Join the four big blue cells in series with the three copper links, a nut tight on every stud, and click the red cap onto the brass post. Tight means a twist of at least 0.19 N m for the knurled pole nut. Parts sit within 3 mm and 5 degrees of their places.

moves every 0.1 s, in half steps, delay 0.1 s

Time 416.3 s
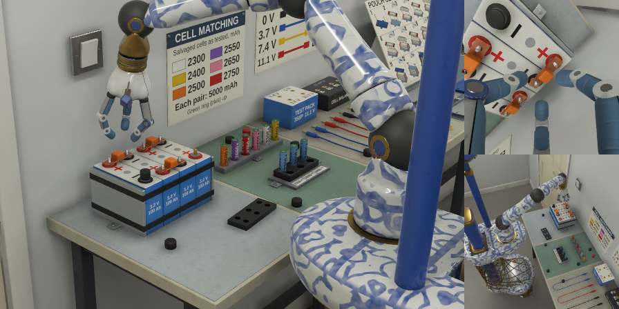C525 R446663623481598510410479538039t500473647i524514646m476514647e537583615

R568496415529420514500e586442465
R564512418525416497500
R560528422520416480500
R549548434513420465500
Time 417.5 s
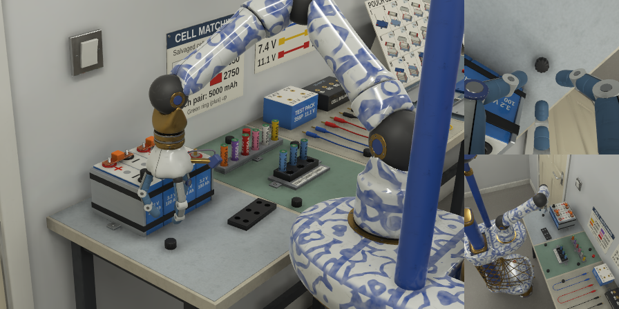C525 R472696590500600500450500414039t500473647i524513646m476514647e534593623

R500526500
R500514500
hold
hold
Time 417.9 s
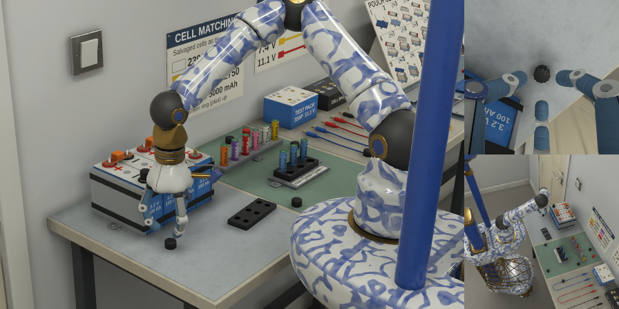C525 R472701590500600500449500414039t500473647i524513646m476514647e533595623

hold
hold
R500518500
R502538501t500504498i495498498m505497498
R502542501t500502500i498500500m502499500
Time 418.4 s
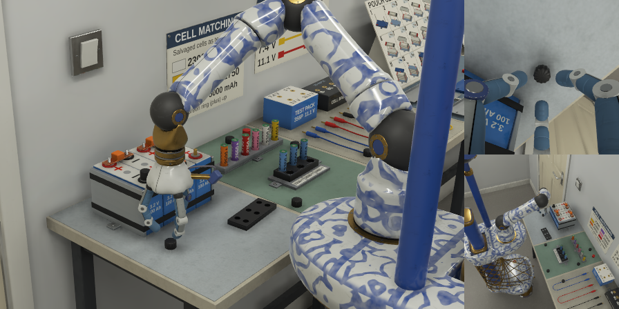C525 R472703590500600500449500414039t500473647i524513646m476514647e532596623

R500532500t500503499i496498499m504497499
R501518498t500507498i491495497m509495497
Rt500501500i499499500m502499500
Rt500497502i503502502m497502502
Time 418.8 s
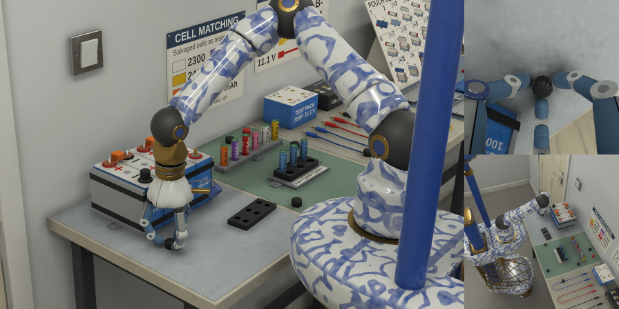C525 R472710590500600500449500414024t500479645i517510644m483510645e529599623

Rt500498502i502501502m498501502
Rt500506501i495497501m505497501
Rt500510500i493496500m507496500
Rt500504498i495497498m506497498
